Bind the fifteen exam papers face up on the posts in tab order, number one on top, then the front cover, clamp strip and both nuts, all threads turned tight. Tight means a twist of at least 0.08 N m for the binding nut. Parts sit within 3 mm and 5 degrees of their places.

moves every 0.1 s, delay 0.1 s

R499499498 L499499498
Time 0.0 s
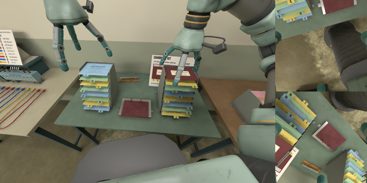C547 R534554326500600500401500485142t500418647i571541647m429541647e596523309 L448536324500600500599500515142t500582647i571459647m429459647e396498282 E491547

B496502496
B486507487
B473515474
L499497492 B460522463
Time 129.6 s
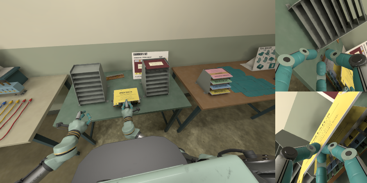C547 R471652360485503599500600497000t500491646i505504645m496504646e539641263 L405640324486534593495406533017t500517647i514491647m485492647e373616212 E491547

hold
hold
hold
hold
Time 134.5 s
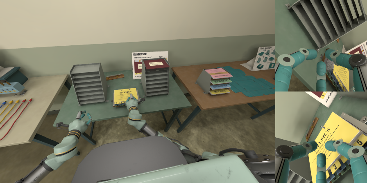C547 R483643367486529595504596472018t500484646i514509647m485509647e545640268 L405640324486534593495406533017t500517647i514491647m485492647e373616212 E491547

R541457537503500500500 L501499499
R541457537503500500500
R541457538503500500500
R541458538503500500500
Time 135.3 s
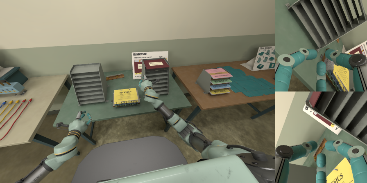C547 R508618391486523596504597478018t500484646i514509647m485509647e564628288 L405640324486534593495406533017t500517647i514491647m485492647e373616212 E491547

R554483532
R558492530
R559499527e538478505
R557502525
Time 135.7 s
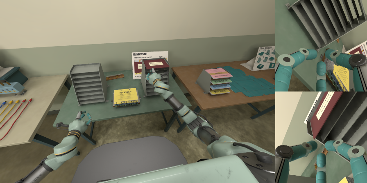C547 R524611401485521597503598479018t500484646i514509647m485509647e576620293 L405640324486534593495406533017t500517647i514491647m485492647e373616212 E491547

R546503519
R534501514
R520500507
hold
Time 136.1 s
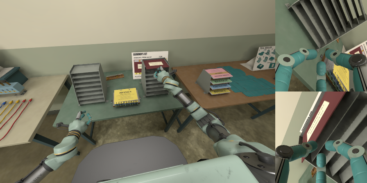C547 R539612409485521597503598479018t500484646i514509647m485509647e586614294 L405640324486534593495406533017t500517647i514491647m485492647e373616212 E491547

hold
hold
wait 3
R499499499
hold
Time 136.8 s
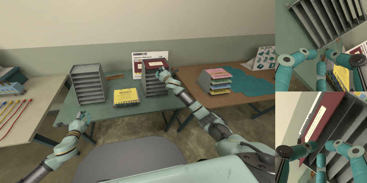C547 R542612409485521597503598479018t500484646i514509647m485509647e587613294 L405640324486534593495406533017t500517647i514491647m485492647e373616212 E491547

hold
hold
hold
R500498503
R499498509
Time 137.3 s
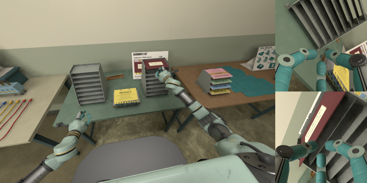C547 R541613410486521597503598479018t500484646i514509647m485509647e587613294 L405640324486534593495406533017t500517647i514491647m485492647e373616212 E491547

R497499519
R495499526
R495499527
R496499522
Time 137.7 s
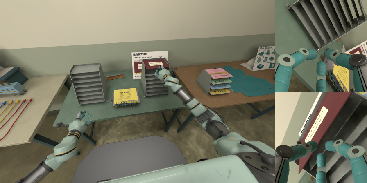C547 R540613416485521597503598479018t500484646i514509647m485509647e585611297 L405640324486534593495406533017t500517647i514491647m485492647e373616212 E491547

R498499513
hold
hold
Rt500504500i497498500m504497500
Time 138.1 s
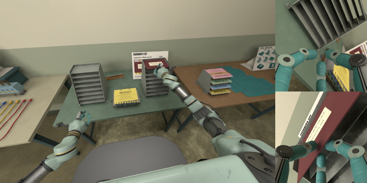C547 R540613420485521597503598479018t500484646i514509647m485509647e581609301 L405640324486534593495406533017t500517647i514491647m485492647e373616212 E491547

Ri496497500
Rt500504500i496497500m505497500
Rt500504500i495497500m505497500
Rt500504500i495497500m505497500
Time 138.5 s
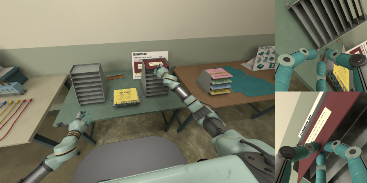C547 R540613420485521597503598479009t500488646i511506647m489506647e581609301 L405640324486534593495406533017t500517647i514491647m485492647e373616212 E491547

Rt500499500i495497500m505497500
R501498498501500500500i495497499m506496499
R501498496503500500500t500507497i491495495m509494495
R502497492506500501500t500520489i478487482m522487482
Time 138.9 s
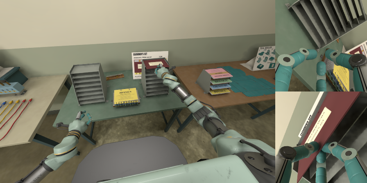C547 R540613420486521597503598480004t500487647i507504647m493504648e581609301 L405640324486534593495406533017t500517647i514491647m485492647e373616212 E491547

R502497484510500502500t500530480i467481468m532481467
R504496476514500502500t500531478i466480464m534480464
R506496465516500502500
R508496456515500502500e497537455
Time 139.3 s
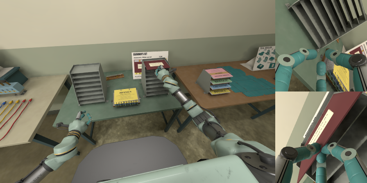C547 R540612416485510598502599490000t500491645i505504645m495503646e581614297 L405640324486534593495406533017t500517647i514491647m485492647e373616212 E491547

R509496447i467480466e505533451
R511495440506500501500e513526449
R511495436e519520448
R509496435e520515449
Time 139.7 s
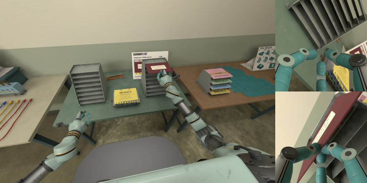C547 R543611400485500599500600500000t500491646i505504645m495503646e582624282 L405640324486534593495406533017t500517647i514491647m485492647e373616212 E491547

R499497441e511514456
R485498449e498515465
R467498463e479518480
R451498474e463520492
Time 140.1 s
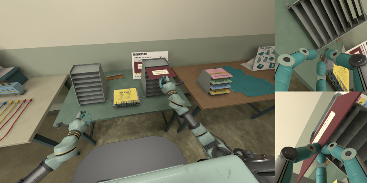C547 R541610382485499599500600501000t500491646i505503645m495503646e587629267 L405640324486534593495406533017t500517647i514491647m485492647e373616212 E491547

R440498482e450521500
R434498486e443520503
R432498487501500500500e439517503
R432498487
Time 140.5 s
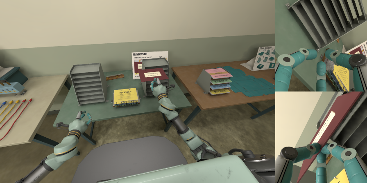C547 R526611377485499599500600501000t500491646i505503645m495503646e574636265 L405640324486534593495406533017t500517647i514491647m485492647e373616212 E491547

R432498487
R433500487
R436504487
R441510487
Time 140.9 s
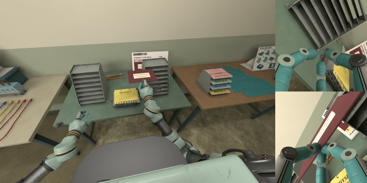C547 R505611373485498599500600502000t500491646i505503645m495503646e555640266 L405640324486534593495406533017t500517647i514491647m485492647e373616212 E491547

R450522486499500500500
R458535484
R467547483498500500500e481503483
R471555482e495502490
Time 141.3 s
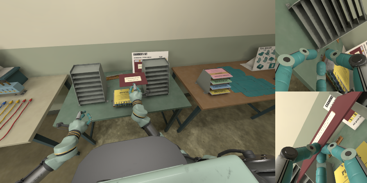C547 R486618369486499599500600501000t500491646i505503645m495503646e540641262 L405640324486534593495406533017t500517647i514491647m485492647e374616212 E491547

R475558482498499500500e502501498
R476560483498499500500e502500502
R477558483e501498508
R478554484498500500500e498497511
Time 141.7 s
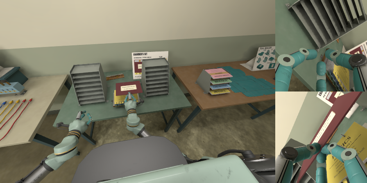C547 R477637364485502599500600498000t500491646i505503645m495503646e539642259 L405640324486534593495406533017t500517647i514491647m485492647e373616212 E491547

R483543487e497497513
R488531490e497497512
R494518494e499498509
hold
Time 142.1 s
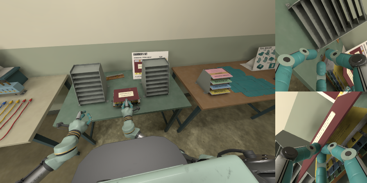C547 R472650360485503599500600497000t500491646i505503645m495503646e538641262 L405640324486534593495406533017t500517647i514491647m485492647e374616212 E491547

hold
hold
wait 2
R500499503
R500500508499500500500
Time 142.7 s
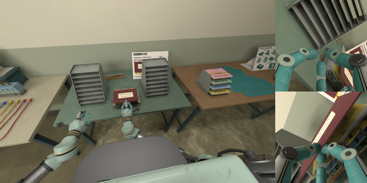C547 R471652360485503599500600497000t500491646i505503645m495503646e538641263 L405640324486534593495406533017t500517647i514491647m485492647e374616212 E491547

R498501517
R497502522498500499500
R497502522498500499500
R498502518497500499500
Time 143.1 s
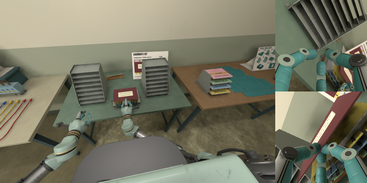C547 R470653365485505599501600495000t500491646i505504645m495503646e537640266 L405640324486534593495406533017t500517647i514491647m485492647e373616212 E491547

R499501511496500500500
R500500506495500500500
R500499502496500500500
R501499501497500499500
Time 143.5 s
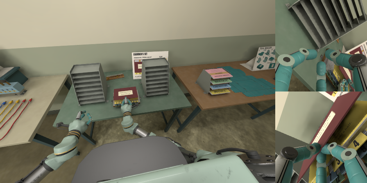C547 R470654369485509598501600491000t500491646i505503645m495503646e535638269 L405640324486534593495406533017t500517647i514491647m485492647e374616212 E491547

hold
R501498500499500500500
R501498499
hold
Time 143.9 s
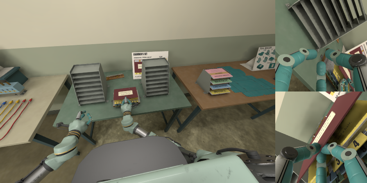C547 R469655369485512598502599489000t500491646i505503645m495503646e535638270 L405640324486534593495406533017t500517647i514491647m485492647e374616212 E491547

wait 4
R502498500
hold
hold
R502498499498500499500
R502498499495500499500
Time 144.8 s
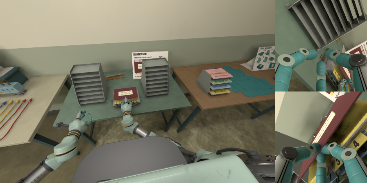C547 R470654369485512598502599488000t500491646i505503645m495503646e535638270 L405640324486534593495406533017t500517647i514491647m485492647e374616212 E491547

R502499499491500498500
R502499499488500498500
R501498499488500498500
R500498499489500499500t500523485i473484476m527484476
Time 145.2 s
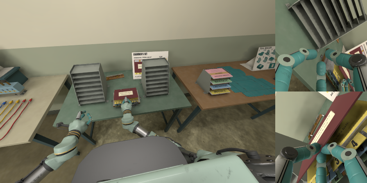C547 R470655369486521597504598479000t500491646i505503645m495503646e535638270 L405640324486534593495406533017t500517647i514491647m485492647e374616212 E491547

Rt500508496i490494494m510494494
R500499499t500499500i501500500m499500500
R501499499t500498500i502501500m499501500
Rt500498499m499500499
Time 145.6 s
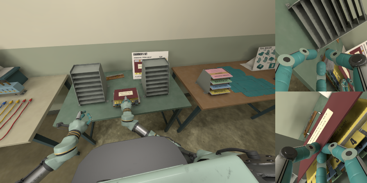C547 R470655369486529595504596471002t500489646i506505646m494505647e534638270 L405640324486534593495406533017t500517647i514491647m485492647e374616212 E491547

hold
hold
R502499495
R503498489t500496501i505502500m495503500
R505497479t500495501i506503500m493503500
